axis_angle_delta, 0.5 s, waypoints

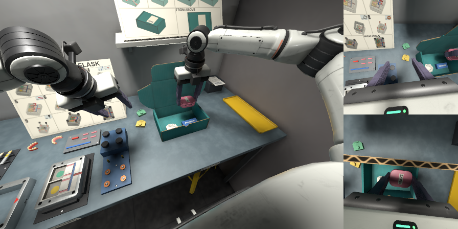R 526 -265 920, 13 -1 -99, -10 -99 0, 74. L 516 34 975, 48 -21 -85, -5 -98 21, 80. Base. Head -22 44. Camera 146 -31 1253, 67 -27 -69, -38 -93 0

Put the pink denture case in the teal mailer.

right position: 0.5 1.3 -0.3; rotation: 0.01 -0.08 1.00 3.7; gripper: 6.8
left position: 0.0 0.0 0.0; rotation: 0.56 0.72 0.41 0.1
base: 0.0 0.0 0.0
